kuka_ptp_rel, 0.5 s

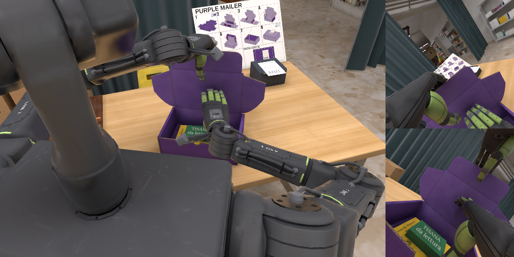R joints 54 33 -76 114 -11 -61 78, 546 -24 901, 59 21 -78, 75 20 63, 96, tips 15 -36 107, 21 130 107, 4 130 109, -13 131 105, -31 125 83. L joints 89 19 -74 101 34 -80 67, 581 -22 1076, 43 -9 -90, -88 18 -44, 69, tips 15 -5 125, 21 -89 125, 4 -89 126, -12 -89 121, -28 -91 109. Torso joints 372. Base. Camera -144 -157 1461, 74 20 -64, 21 -98 -6

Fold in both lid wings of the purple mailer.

R: PTP_REL {A1 -0.14, A2 -0.09, A3 -0.03, A4 -0.32, A5 -0.17, A6 0.24, A7 0.10}
R: SET_thumb({thumb_x 0.1, thumb_y -0.6, thumb_z -0.9})
R: SET_ring({ring_x -0.4, ring_y 1.3, ring_z -1.0})
L: PTP_REL {A1 -0.77, A2 0.95, A3 1.22, A4 11.40, A5 2.81, A6 -10.48, A7 4.91}
L: GRIP(57.5)
L: SET_index({index_x -0.1, index_y 1.3, index_z -0.3})
L: SET_middle({middle_x -0.1, middle_y 0.9, middle_z -0.4})
SET_torso({t1 1.0})
